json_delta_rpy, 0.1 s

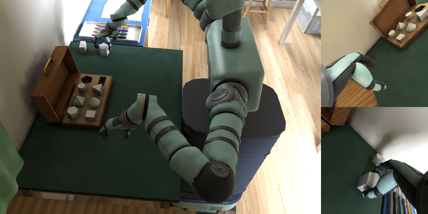R 610 -336 849, 0 1 -100, 99 -16 0, 57, tips 13 4 105, 18 74 105, 3 74 106. L 435 280 963, 0 0 -100, -100 1 0, 55, tips 12 -6 105, 18 -73 106, 3 -73 105. Base. Camera 299 790 1728, -1 -65 -76, -100 -5 5

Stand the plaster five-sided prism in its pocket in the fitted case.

{"right": {"grip": 0.66, "thumb": {"thumb_x": 0.0, "thumb_y": 4.4, "thumb_z": 0.0}, "index": {"index_x": 0.0, "index_y": -4.2, "index_z": 0.0}, "middle": {"middle_x": 0.0, "middle_y": -5.2, "middle_z": 0.0}}, "left": {"grip": 0.69}}
